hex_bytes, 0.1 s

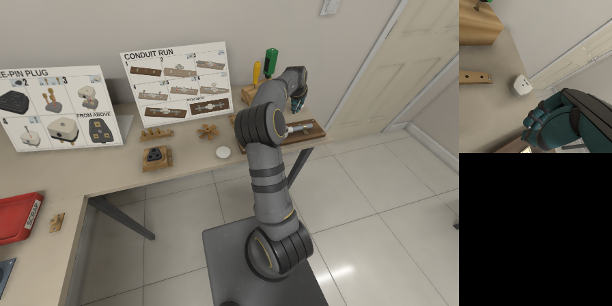R 283 497 608, 3 100 -6, 72 2 69, 3, tips 13 30 105, 20 46 106, 6 46 106. Base. Head -16 53. Camera 578, 0 80 60, 100 0 0

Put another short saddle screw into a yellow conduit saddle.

77B7FD86880C7DA830FD2800800800800800800800800800800800800800800
